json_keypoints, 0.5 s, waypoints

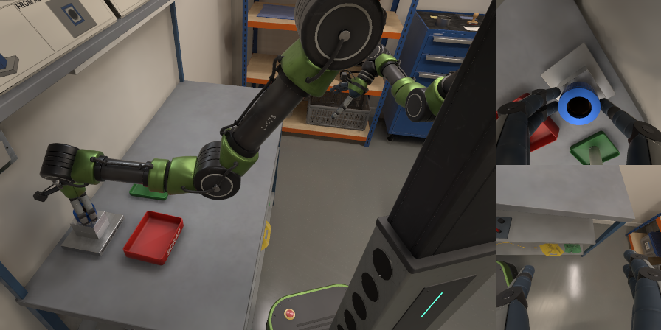R 652 -160 125, 42 44 -79, 89 -38 26, 126, tips 0 -75 146, 12 74 147, -12 74 147. L 279 773 102, -1 0 -100, 91 42 -1, 55, tips 0 38 145, 12 -34 146, -12 -34 147. Base. Camera -391 482 796, 73 -19 -66, -24 -97 2
{"right": {"points": [601.4, -213.1, 219.8, 586.8, -132.7, 105.5, 716.7, -187.6, 143.6], "thumb": [0.0, -74.8, 145.6], "index": [11.5, 73.6, 146.7], "middle": [-11.5, 73.6, 146.7]}, "left": {"points": [280.9, 773.6, 222.4, 313.5, 789.0, 102.0, 245.4, 757.2, 102.9], "thumb": [0.0, 37.9, 145.0], "index": [11.5, -34.2, 146.4], "middle": [-11.5, -34.4, 146.7]}, "base": [0.0, 0.0, 0.000]}

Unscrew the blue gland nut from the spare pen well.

{"right": {"points": [601.4, -213.1, 219.8, 586.9, -132.6, 105.5, 716.8, -187.6, 143.8]}, "left": {"points": [280.5, 774.1, 223.2, 306.5, 746.5, 103.1, 253.8, 801.5, 103.2], "thumb": [0.0, 37.8, 145.0], "index": [11.5, -36.4, 146.4], "middle": [-11.5, -36.5, 146.7]}, "base": [-0.1, 0.1, 0.000]}
